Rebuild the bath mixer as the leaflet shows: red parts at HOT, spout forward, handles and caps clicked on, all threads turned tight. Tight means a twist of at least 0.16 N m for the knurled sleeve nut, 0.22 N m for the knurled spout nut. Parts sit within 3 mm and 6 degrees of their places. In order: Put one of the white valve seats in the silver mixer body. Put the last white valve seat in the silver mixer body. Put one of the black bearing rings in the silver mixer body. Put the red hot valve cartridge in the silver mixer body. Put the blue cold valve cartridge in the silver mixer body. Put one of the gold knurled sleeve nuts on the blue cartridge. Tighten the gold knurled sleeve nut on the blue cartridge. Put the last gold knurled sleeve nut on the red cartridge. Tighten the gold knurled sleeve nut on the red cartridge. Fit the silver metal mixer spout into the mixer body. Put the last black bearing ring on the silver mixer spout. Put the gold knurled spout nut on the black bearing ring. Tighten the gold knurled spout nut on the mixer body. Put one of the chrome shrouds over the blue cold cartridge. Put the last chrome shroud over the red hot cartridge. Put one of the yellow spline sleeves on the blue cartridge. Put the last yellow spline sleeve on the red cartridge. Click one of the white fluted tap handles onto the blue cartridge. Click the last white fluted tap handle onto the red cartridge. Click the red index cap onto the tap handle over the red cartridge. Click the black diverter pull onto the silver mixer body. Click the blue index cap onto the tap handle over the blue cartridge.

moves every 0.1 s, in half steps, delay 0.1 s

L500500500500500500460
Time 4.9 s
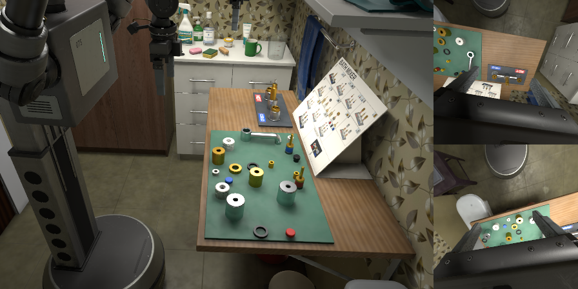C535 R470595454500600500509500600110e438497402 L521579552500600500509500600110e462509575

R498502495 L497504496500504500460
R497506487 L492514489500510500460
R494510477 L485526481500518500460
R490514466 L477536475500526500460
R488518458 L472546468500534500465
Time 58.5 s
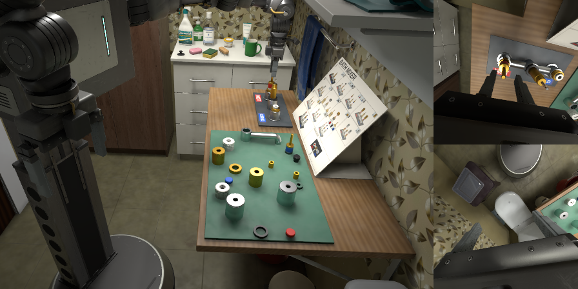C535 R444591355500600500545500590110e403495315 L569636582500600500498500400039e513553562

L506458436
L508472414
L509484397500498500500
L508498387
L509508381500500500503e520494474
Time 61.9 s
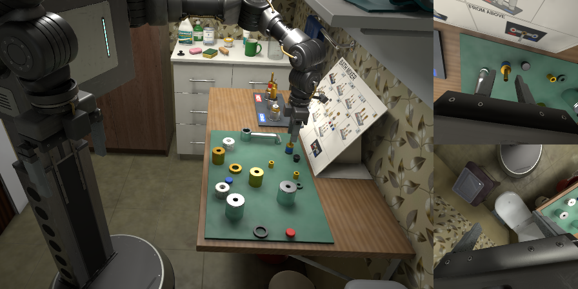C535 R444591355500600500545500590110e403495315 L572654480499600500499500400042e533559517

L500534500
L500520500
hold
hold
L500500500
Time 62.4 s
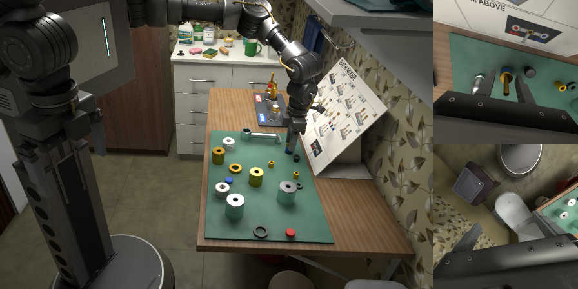C535 R444591355500600500545500590110e403496315 L572662480500600500499500400042e533563515

L500500500498500499475
hold
hold
hold
hold
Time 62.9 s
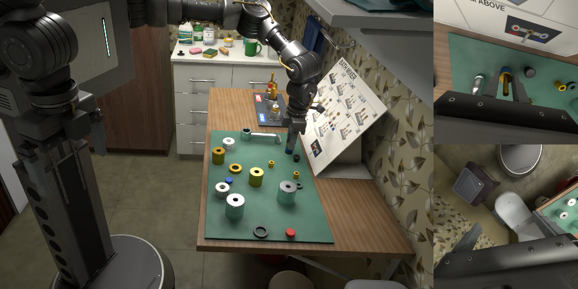C535 R444591355500600500545500590110e403496315 L572662480500600499499499400026e533563516

hold
L500492500
L500476500
L499460506
L497446519
L495442540
L496444570
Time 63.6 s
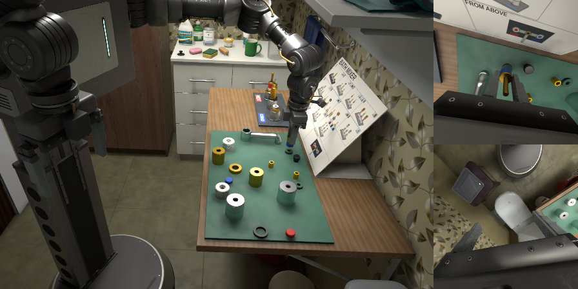C535 R444591355500600500545500590110e403496315 L572656481500600499499499400026e532559519

L493454593
L492466608
L493474615502502501500
L492482617
L491486614
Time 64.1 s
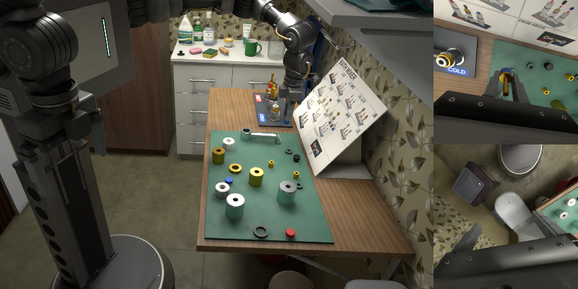C535 R444591355500600500545500590110e403496315 L571645503500600500499500400026e527552538

L490490612e463488573
L491492605
L491498594
L492504574
L494508555
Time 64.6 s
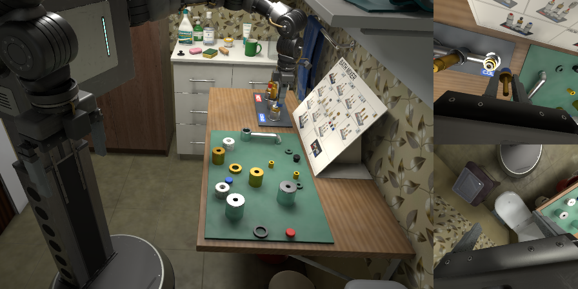C535 R444591355500600500545500590110e403495315 L569643530500600500498500400026e518550555

L497508537
L498506521
hold
L499500502
hold
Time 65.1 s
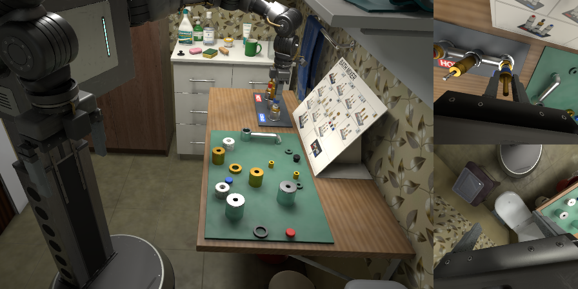C535 R444591355500600500545500590110e403495315 L568645539500600500498500400026e515551559

hold
L500498500
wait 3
L500508500
L498516499
L498520499
L500516500
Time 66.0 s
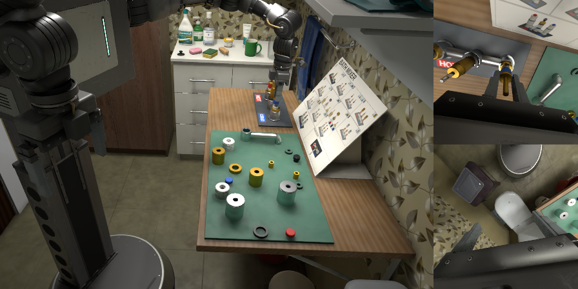C535 R444591355500600500545500590110e403495315 L568647539500600500499500400026e516552558

L500508500498502499500
L500502500
hold
hold
L498502499
L500506500500500500513
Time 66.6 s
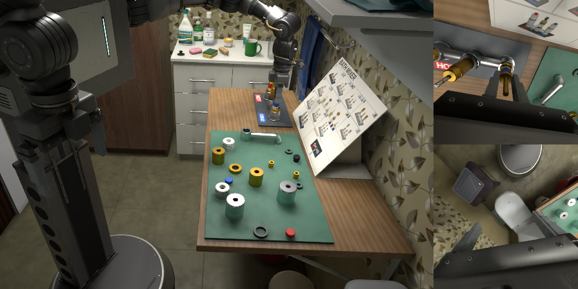C535 R444591355500600500545500590110e403495315 L568648539500600499498499400026e516553559

L500506500
hold
hold
L498496499
L495482497
